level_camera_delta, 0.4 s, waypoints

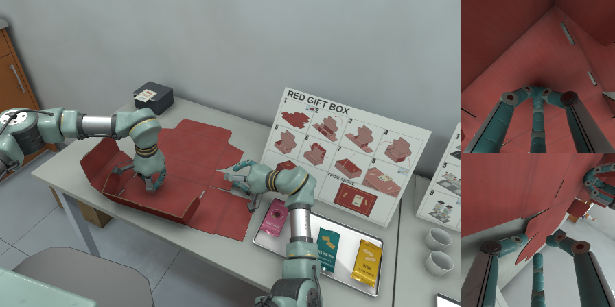R 52 704 670, -67 49 55, -38 -87 31, 34, tips 0 -28 148, 20 12 146, -20 11 147. L -197 729 634, 0 100 0, -89 0 45, 0, tips 0 6 146, 5 -2 146, -5 -2 146. Base. Camera 746, 4 67 74, 100 -6 0

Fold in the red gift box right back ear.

R486479504503499505494t500510497i499500500m500500499 L499516500499500501549t500469477i463521462m537521462 B500500500
